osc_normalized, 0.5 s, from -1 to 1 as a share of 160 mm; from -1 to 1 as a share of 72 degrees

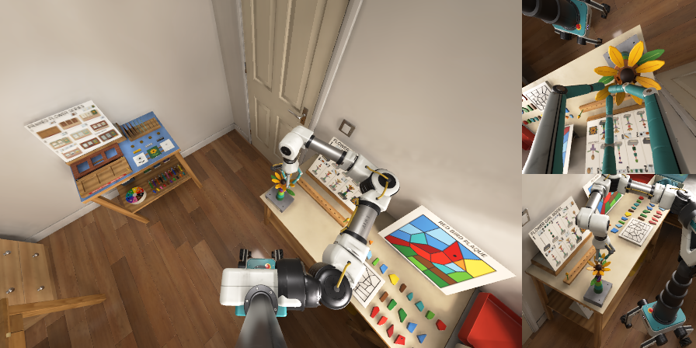R 473 -151 309, -10 -12 -99, 96 -26 -7, 13, tips 0 -17 199, 4 3 196, -15 10 199. Base. Camera 52 -7 1154, 49 1 -87, 2 -100 0

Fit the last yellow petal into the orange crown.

[0.019, 0.018, -0.025, -0.005, 0.000, -0.006, 1.00, 0.000, 0.000, 0.000, 0.000, 0.000, 0.000, 0.000, 0.000, 0.000, 0.000, 0.000, 0.000]
